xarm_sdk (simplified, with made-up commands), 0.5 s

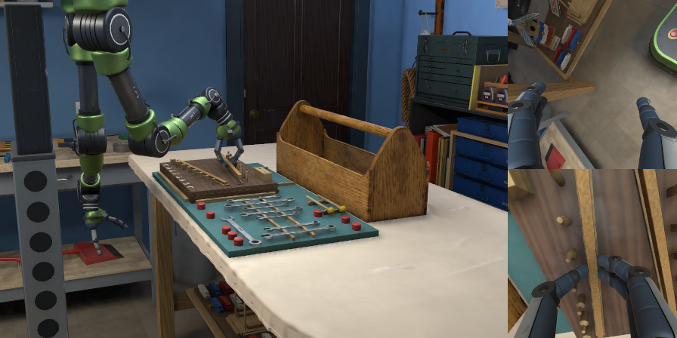R 542 97 1041, 0 -3 -100, -99 16 0, 8, tips 0 -12 145, 12 13 147, -12 13 147. L 161 452 679, 54 2 -84, -74 -47 -49, 126, tips 0 75 145, 12 -74 147, -12 -74 147. Base. Camera -150 -1919 1528, 35 91 -23, 93 -36 0
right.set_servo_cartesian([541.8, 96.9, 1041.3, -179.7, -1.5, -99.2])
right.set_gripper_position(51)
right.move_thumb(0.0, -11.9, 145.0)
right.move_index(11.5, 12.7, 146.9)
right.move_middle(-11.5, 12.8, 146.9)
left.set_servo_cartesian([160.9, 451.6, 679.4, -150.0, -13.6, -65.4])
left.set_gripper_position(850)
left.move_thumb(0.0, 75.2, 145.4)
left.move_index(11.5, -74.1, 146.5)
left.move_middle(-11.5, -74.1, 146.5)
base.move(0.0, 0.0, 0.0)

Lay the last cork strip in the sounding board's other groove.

right.set_servo_cartesian([541.1, 96.3, 1037.1, -179.7, -1.5, -99.2])
right.set_gripper_position(0)
right.move_thumb(0.0, 1.5, 139.7)
right.move_index(11.5, -0.3, 141.9)
right.move_middle(-11.5, -0.9, 141.0)
left.set_servo_cartesian([161.0, 451.6, 679.4, -150.0, -13.6, -65.4])
base.move(0.2, -0.1, 0.0)
